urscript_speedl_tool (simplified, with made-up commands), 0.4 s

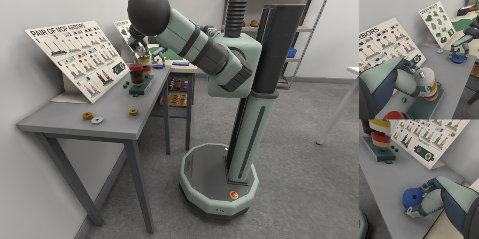R -135 315 1053, 15 87 -47, -95 -1 -31, 37, tips 13 5 105, 13 71 105, 6 37 62, -8 34 55. L -174 179 817, 27 86 43, 86 -1 -52, 30, tips 12 -11 104, 12 -70 106, 5 -37 53, -8 -36 46. Base. Camera 1150, 0 57 82, 100 0 0

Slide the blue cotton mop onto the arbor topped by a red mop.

right: speedl(in_tool([0.000, -0.001, 0.000, 0.00, 0.00, 0.00]), a=5)
right: rq_move(195)
right: set_thumb([-0.001, 0.008, 0.000])
right: set_index([-0.001, -0.013, -0.001])
right: set_middle([0.000, 0.000, -0.004])
right: set_ring([0.000, 0.001, -0.005])
left: speedl(in_tool([-0.018, -0.001, 0.029, 0.00, 0.00, 0.00]), a=5)
left: rq_move(206)
left: set_thumb([0.000, 0.000, 0.000])
left: set_index([0.000, 0.000, 0.000])
left: set_middle([0.000, 0.000, 0.000])
left: set_ring([0.000, 0.000, 0.000])
set_base([0.000, 0.000, 0.000])
